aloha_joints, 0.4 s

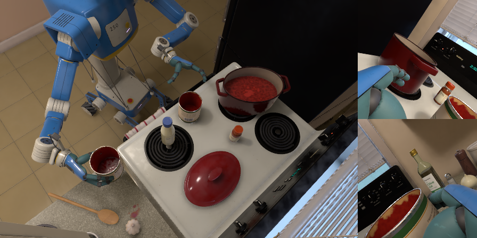R joints 10 50 45 87 -93 66 -137, 552 -566 165, 61 76 -20, 78 -63 1, 93, tips 14 -8 124, 22 101 125, 4 99 126. L joints 47 25 -54 122 -16 -82 146, 573 -76 90, 64 -74 -22, -76 -65 0, 96, tips 15 33 108, 21 -127 109, 4 -128 111. Torso joints 493. Base. Camera 882 -647 1048, -23 38 -90, 83 56 2
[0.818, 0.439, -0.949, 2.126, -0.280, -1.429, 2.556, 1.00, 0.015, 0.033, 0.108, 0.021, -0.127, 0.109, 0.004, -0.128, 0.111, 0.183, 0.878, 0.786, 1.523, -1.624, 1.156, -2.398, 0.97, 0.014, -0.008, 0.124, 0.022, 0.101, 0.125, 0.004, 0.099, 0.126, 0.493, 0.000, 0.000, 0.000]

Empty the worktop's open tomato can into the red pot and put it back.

[0.817, 0.439, -0.950, 2.126, -0.282, -1.428, 2.557, 1.00, 0.015, 0.033, 0.109, 0.021, -0.126, 0.110, 0.004, -0.128, 0.111, 0.141, 0.766, 0.799, 1.433, -1.593, 1.134, -2.608, 0.82, 0.016, 0.024, 0.127, 0.021, 0.082, 0.128, 0.004, 0.085, 0.125, 0.493, 0.000, 0.000, 0.000]
